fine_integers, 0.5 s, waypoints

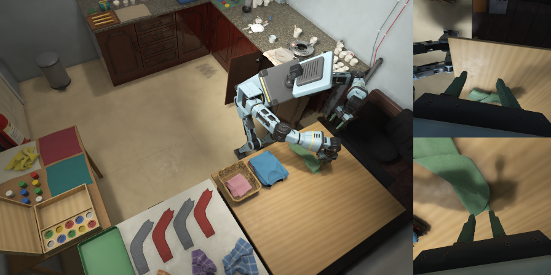R 644 -17 855, 4 -2 -100, 40 91 0, 31. L 448 247 901, -2 -28 -96, 100 -7 0, 65. Base. Camera 1038 -1097 2361, -49 27 -83, 45 89 3
64366,-1735,85493,6400,30274,-115,3055,44836,24698,90140,21453,20007,-2997,6540,0,0,0

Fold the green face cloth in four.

59460,-3887,87834,5677,30679,-1,3055,47642,18601,89190,23193,18946,-1954,5691,-10,-25,0
